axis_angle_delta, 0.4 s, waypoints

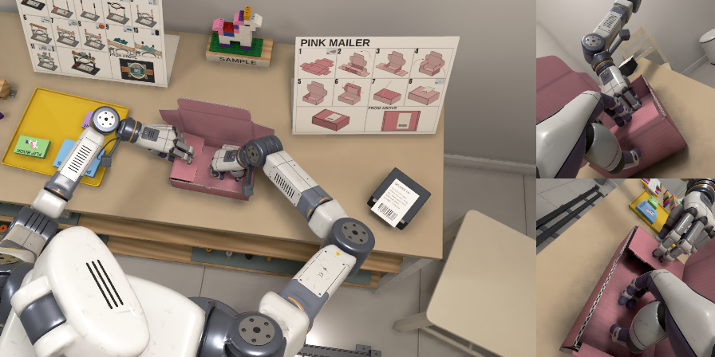R 514 -33 16, 1 -1 -100, 0 100 -1, 30, tips 17 21 123, 23 65 124, 6 67 124, -10 43 56, -22 42 51. L 516 102 66, 2 -43 -90, -4 90 -43, 43, tips 15 -18 124, 24 -76 125, 6 -76 125, -10 -40 66, -22 -39 60. Base. Camera 48 -254 1330, 34 8 -94, 23 -97 0

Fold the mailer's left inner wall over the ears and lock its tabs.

right position: -0.3 -0.1 -2.3; rotation: 0.85 0.42 0.30 0.9; gripper: 1.6; thumb: -0.1 1.0 -0.1; index: 0.1 0.3 0.1; middle: 0.0 0.0 0.0; ring: 0.0 0.0 0.0; little: 0.0 0.0 0.0
left position: 0.4 -0.6 -1.7; rotation: 1.00 0.06 -0.01 18.8; gripper: 4.2; thumb: 0.0 0.0 0.0; index: 0.0 0.1 0.0; middle: 0.0 0.1 0.0; ring: 0.0 0.0 0.0; little: 0.0 0.1 0.0
base: 0.0 0.0 0.0
